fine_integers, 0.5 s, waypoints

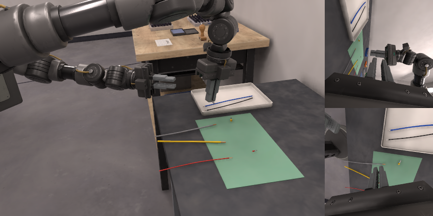R 534 -517 99, -8 14 -99, 90 -41 -14, 4. L 525 -376 124, 26 -97 0, 0 0 100, 14. Camera -179 -920 494, 68 57 -46, 61 -79 -8
53407,-51650,9860,-25097,-15969,-125,449,52461,-37632,12357,15586,2052,2105,1413

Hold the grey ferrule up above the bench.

58108,-40695,12593,-28351,-6139,1034,3,52466,-37624,12398,15586,2055,2111,1413
